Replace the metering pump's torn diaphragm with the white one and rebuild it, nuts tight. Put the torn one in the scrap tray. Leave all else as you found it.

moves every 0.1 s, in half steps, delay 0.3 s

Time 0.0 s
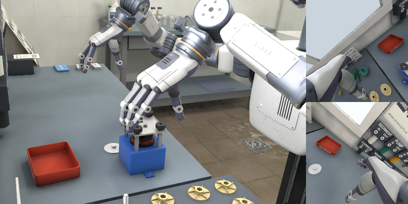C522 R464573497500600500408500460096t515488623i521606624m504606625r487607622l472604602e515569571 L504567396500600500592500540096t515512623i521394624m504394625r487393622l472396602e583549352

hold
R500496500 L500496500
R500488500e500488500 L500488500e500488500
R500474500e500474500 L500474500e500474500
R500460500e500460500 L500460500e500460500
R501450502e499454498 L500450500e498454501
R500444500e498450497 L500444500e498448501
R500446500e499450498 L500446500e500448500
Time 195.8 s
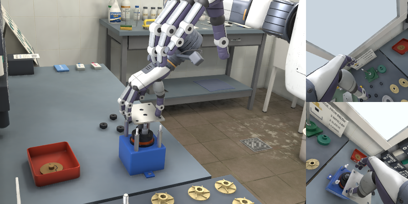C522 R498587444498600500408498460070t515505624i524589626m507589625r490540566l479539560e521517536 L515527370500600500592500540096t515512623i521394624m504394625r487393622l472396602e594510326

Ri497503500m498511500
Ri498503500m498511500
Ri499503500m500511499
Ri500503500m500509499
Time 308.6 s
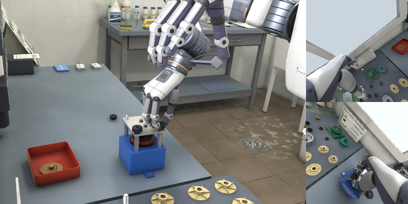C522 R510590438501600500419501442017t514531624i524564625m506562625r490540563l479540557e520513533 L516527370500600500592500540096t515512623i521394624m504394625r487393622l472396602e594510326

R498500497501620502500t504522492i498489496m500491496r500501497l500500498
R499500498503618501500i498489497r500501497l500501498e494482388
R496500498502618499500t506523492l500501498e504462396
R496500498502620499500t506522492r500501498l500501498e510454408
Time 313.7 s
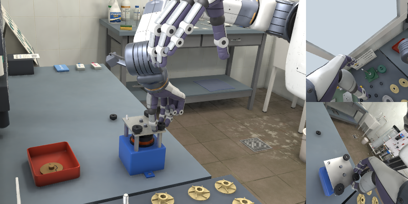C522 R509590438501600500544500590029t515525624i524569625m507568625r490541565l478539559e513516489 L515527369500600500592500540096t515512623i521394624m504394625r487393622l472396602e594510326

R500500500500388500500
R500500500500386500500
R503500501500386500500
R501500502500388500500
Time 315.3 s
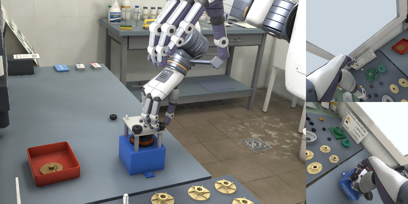C522 R510590438500600500428500431029t515525624i524569625m507568625r490541566l478539559e521507531 L515527370500600500592500540096t515512623i521394624m504394625r487393622l472396602e594510326

Rt500505500i500495500m500495500
R500500500500502500500t500509500i500491500
Rt500504500i500496500m500495500e498510501
R503502501500504500500t500498500i500501500m500495500
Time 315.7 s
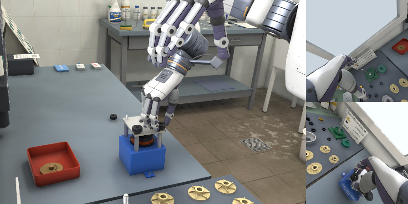C522 R510590438500600500428500431028t515525624i524569625m507568625r490541566l478539559e521507531 L515527370500600500592500540096t515512623i521394624m504394625r487393622l472396602e594510326

R501502502500508500500t501507498i499496499m500497499r500500499e497518502
R501502502500520500500t502516496i499492498m499495498r500500497l500500497
R500500500500538500500t501517495i499491497m499493496l501500497
R502500499502568499500t501514496i499492498m500494497r500500497
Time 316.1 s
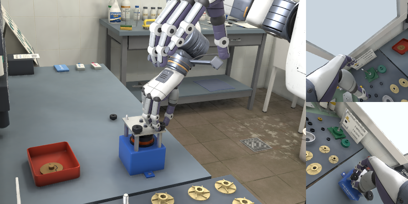C522 R510590438500600500426500433021t515528624i524565625m507563626r490541566l478539559e521509532 L515527369500600500592500540096t515512623i521394624m504394625r487393622l472396602e594510326

R501500497502592499500t502514496i498491497m500493497r500500497l501501498
R498500497500604500500l501501498e470502395
R498500497500606500500t503516495i498490497m500492497r500500497l500500498
R499500498501608502500t503519494i498490497m500492497r500500497l500500498e483500393
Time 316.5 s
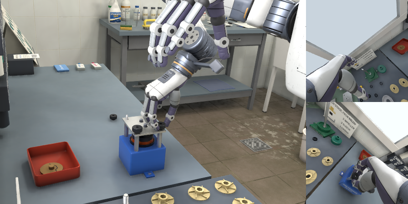C522 R510590438500600500408500462017t514531624i525564625m506563625r490541563l479539556e518511527 L516527370500600500592500540096t515512623i521394624m504394625r487393622l472396602e594510326

R498500497501606502500t504522492i498489497m500491496l500500498
R496500498502606499500r500501497l500501498e497504413
R496500498502608499500l500501498e504484420
R496500498500608500500e512462424
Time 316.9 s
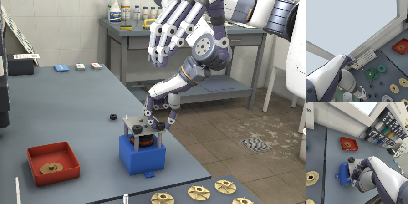C522 R510590438500600499406500533017t514531624i524562625m507562625r490540559l479540554e513512507 L516527370500600500592500540096t515512623i521394624m504394625r487393622l472396602e594510326

R494500499500608500500t506522493r499501499l500501499
R494500499500608500500e502506467
R493502500500608500500e502504474
R493500500500608500500e503498486
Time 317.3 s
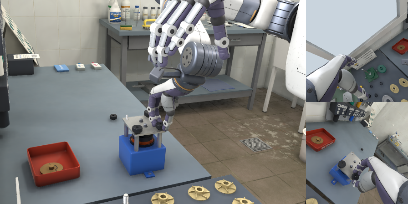C522 R510590438500600500452500588016t513531624i524562625m507562625r490541557l478541551e514510490 L516527369500600500592500540096t515512623i521394624m504394625r487393622l472396602e594510326

R493500500500608500500
R493502500497610499500
R492502503497600499500
R492500503497568499500
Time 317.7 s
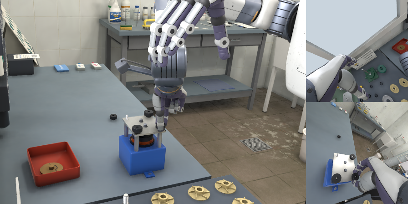C522 R510590438500600501525499597016t513531624i524562625m507562625r490542556l478542551e514510485 L516527369500600500592500540096t515512623i521394624m504394625r487393622l472396602e594510326

hold
Rt507521492m499490496r500501499
hold
hold
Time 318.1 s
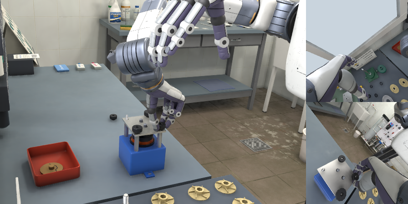C522 R510590438500600500573500569016t513531624i524562625m507563625r490542556l478542551e513514489 L516527369500600500592500540096t515512623i521394624m504394625r487393622l472396602e594510326

R495502503500510500500
R495500503500520500500t508531486i497483493m499485493
R495500503498530501500t509536483i497480492m499483492e498498516
R493500504498536501500t509538482i496479492m499482492
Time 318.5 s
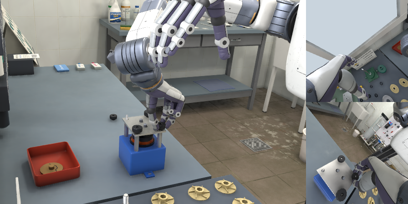C522 R510590438500600500573499568016t514531624i524563625m506562625r490543556l478542551e513514490 L516527369500600500592500540096t515512623i521394624m504394625r487393622l472396602e594510326

R493500504498540501500i496479491
R495500503498542501500t508537482m501483492
R495502503498542501500t507534484i497480492m502486493
R495502503498542501500t507530486i496483493m501487494
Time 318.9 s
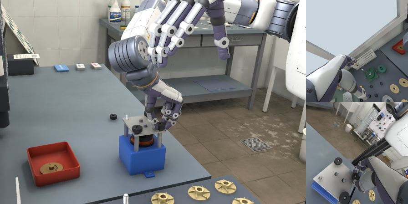C522 R510590438500600501586499551015t515532624i524562625m504561625r490543556l478542551e513514492 L516527369500600500592500540096t515512623i521394624m504394625r487393622l472396602e594510326

R493502504498542501500t507527489i496485494m499488495
R493502504498542501500t507525490i497485495m500489495
R495502503498542501500t507524491i498485495e503494537
R495500503498542501500
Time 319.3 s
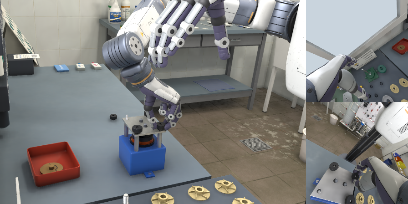C522 R510590438500600501597500525016t514532624i524562625m506562625r490543556l478542551e512515497 L516527369500600500592500540096t515512623i521394624m504394625r487393622l472396602e594510326

R496502505498542501500t507523491
R496502505498542501500
R495502503498532501500
R495500503498522501500t509527489i497485494m499486494
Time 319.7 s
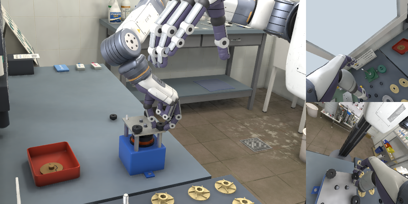C522 R510590438500600501600500497016t514532624i524562625m507563625r490543556l478542551e513515503 L516527369500600500592500540096t515512623i521394624m504394625r487393622l472396602e594510326

R495500503498516501500t510528489
R495502503498516501500t510529488i497484494m499485494
R495502503498516501500
R495500503498516501500
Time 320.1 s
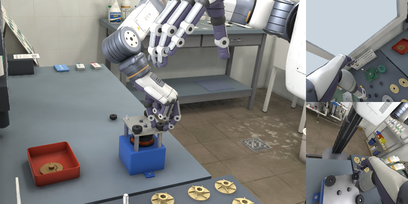C522 R510590438500600500597500478016t512532624i524561625m507563625r490543556l478542551e513515509 L516527369500600500592500540096t515512623i521394624m504394625r487393622l472396602e594510326

R495500503498516501500t511528488
R498500501500500500500
hold
hold
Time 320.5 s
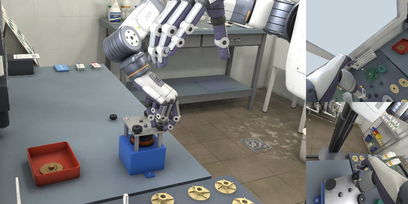C522 R510590438501600500595499468015t512532624i525561625m507563626r490543556l478542551e514514512 L516527369500600500592500540096t515512623i521394624m504394625r487393622l472396602e594510326

hold
Rt512528488
Rt512527489i496485494
Rt506513496i498493497m499493497
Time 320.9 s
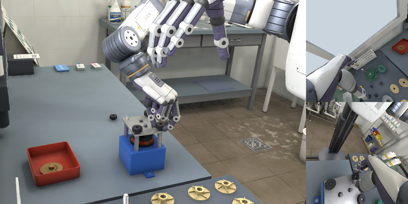C522 R510590438501600500595499470015t513532624i525561625m507563626r490543556l478542551e513515511 L515527369500600500592500540096t515512623i521394624m504394625r487393622l472396602e594510326

R498500501500498500500t499500500i501500500m500501500
Rt500498500i500502500m500502500
R500500500500498500500t500496500i500504500m500504500
R500492500t502492500i499508500m500507500r500499502l500499502
R500480500498498501500t502493500i499508500r500499503l501498503
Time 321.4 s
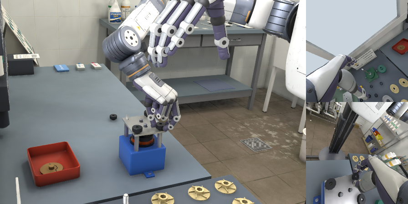C522 R510590438501600500596499471018t512530624i525562625m506565626r490543556l478542551e513515511 L516527369500600500592500540096t515512623i521394624m504394625r487393622l472396602e594510326

R493468512498484501500t502496500i499504500m500503499r500500505l501498506
R485460527500460500500r500500505l500499504
R473466552500432500500m500499500r500499503
R459480579500410500500r500500502l500500502
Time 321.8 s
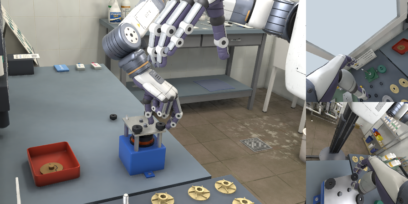C522 R510588438501600500596499473033t514523624i524571625m507571626r490542558l478540553e514514511 L515527369500600500592500540096t515512623i521394624m504394625r487393622l472396602e594510326

R448494598503398501500r500500502
R445498605503394501500r500500502e503486505
R444500606503392501500r500500502l501500501
R447500606503390501500
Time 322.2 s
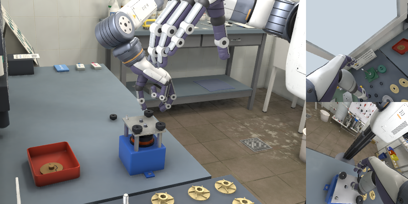C522 R503582450500600499597500522033t514523624i524570625m507571625r490541563l478540557e514512510 L516527369500600500592500540096t515512623i521394624m504394625r487393622l472396602e594510326

R447502606503390501500r500499501l500500501
R447504606500390500500r500499501e524484575
R445512605500392500500e532486587
R445520605501390502500e541494600
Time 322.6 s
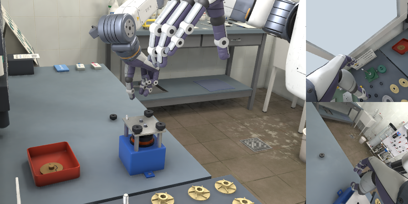C522 R492582471500600500556500583033t514523624i524570625m507570625r490541565l479540559e515510515 L515527369500600500592500540096t515512623i521394624m504394625r487393622l472396602e594510326

R449534600501390502500e551524618
R455550594501392502500e562558627
R460572583501392502500e574582626
R465586570499390503500e580582610
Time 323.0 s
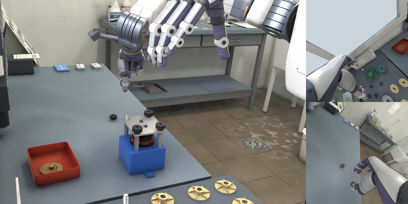C522 R481585492500600500484500599033t514523624i524570625m507570625r490540566l478540559e521507532 L515527369500600500592500540096t515512623i521394624m504394625r487393622l472396602e594510326

R474594551499396503500e578564590
R487588531499408503500e559542559
R495574513499430503500e536530536
R498550504499456503500e521516520
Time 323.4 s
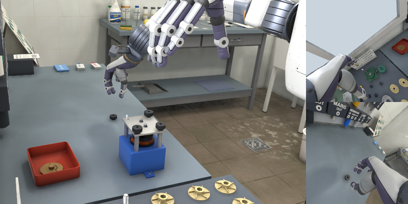C522 R473599508501600500421501562033t514523624i524570625m507570625r490540566l478540559e535521556 L515527370500600500592500540096t515512623i521394624m504394625r487393622l472396602e594510326

R500528500498476501500e510510508
R502512499e504506502
Re503502501
hold
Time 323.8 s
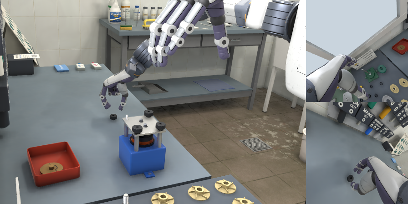C522 R472612511500600500403500524033t514523624i524570625m507570625r490540566l478540559e543527564 L515527369500600500592500540096t515512623i521394624m504394625r487393622l472396602e594510326

hold
R500508500
R498518501
R498528501
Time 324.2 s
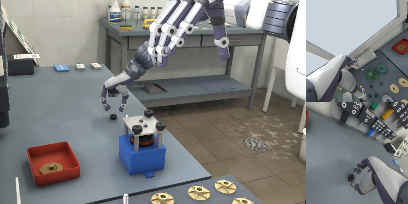C522 R472613511500600499402500521033t514523624i524570625m507570625r490540566l478540559e544527564 L516527369500600500592500540096t515512623i521394624m504394625r487393622l472396602e594510326

R500534500
R500530500
R500522500
hold
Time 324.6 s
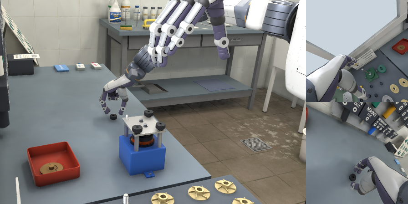C522 R472617511500600499402500521033t514523624i524570625m507570625r490540566l478540559e543528564 L515527369500600500592500540096t515512623i521394624m504394625r487393622l472396602e594510326

hold
hold
R500500500t501505501i500494500m500494500
Rt501511501i500489500m500489500
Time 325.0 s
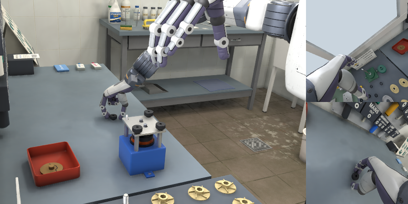C522 R472621511500600499402500521033t514523624i524570625m507570625r490540566l478540559e541529562 L515527369500600500592500540096t515512623i521394624m504394625r487393622l472396602e594510326

Ri500495500m500494500
Rt500505500i500495500m500495500
Rt500505498i499497499m500497498
Rt501513495i498492497m499492496r500500498l501500498
Rt502522492i498490496m499489495r500500497
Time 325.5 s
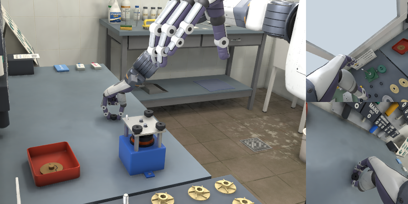C522 R472621511500600499402500521020t515529625i524564626m507564626r490540566l478540559e541529562 L515527369500600500592500540096t515512623i521394624m504394625r487393622l472396602e594510326

Rt503523492i498490497l501501497
R500498500i498489497r500500497
R500490500r500500497l500500498
R502476499500498500500l500500498
